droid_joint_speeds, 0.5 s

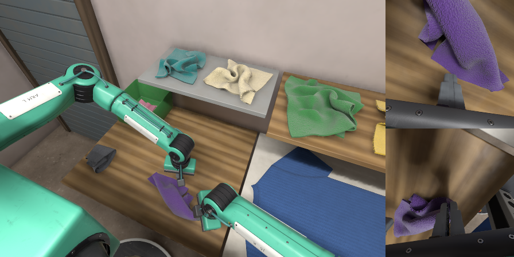R joints 68 72 -102 136 -114 57 -57, 344 -247 74, 1 28 -96, -83 -54 -17, 4. L joints 85 -2 -113 91 86 -71 -68, 453 -114 57, -3 7 -100, -30 95 8, 0. Torso joints 690. Base. Camera 119 -328 808, 60 27 -75, 41 -91 -1

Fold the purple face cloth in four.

[0.00, 0.00, 0.00, 0.00, 0.00, 0.00, 0.00, 0.99, 0.00, 0.01, 0.00, 0.04, -0.05, 0.04, -0.16, 0.80, 0.000, 0.000, 0.000, 0.000]
